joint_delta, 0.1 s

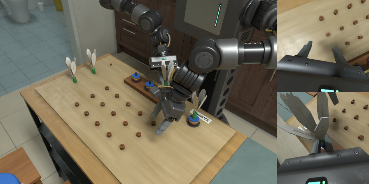R joints 95 7 -106 118 -38 -37 -53, 455 118 99, 37 65 -67, 87 -50 -1, 15. L joints 102 41 -107 101 -58 -5 -61, 617 247 95, 36 -21 -91, -50 -87 0, 70. Torso joints 616. Base. Camera 969 605 648, -47 -61 -64, -80 61 0

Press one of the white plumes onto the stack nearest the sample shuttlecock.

R495500498498503498495485
